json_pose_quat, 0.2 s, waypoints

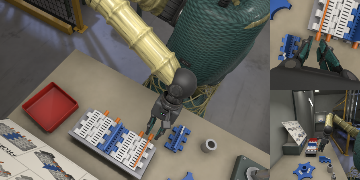R 579 92 70, 32 5 -95, 15 -99 0, 24. Camera 837 137 762, -42 -25 -87, -64 77 8
{"arm": {"position": [0.579, 0.092, 0.070], "rotation": [0.010, -0.983, -0.076, -0.165], "gripper": 0.024}}

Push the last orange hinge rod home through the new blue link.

{"arm": {"position": [0.581, 0.091, 0.069], "rotation": [0.009, -0.984, -0.072, -0.165]}}
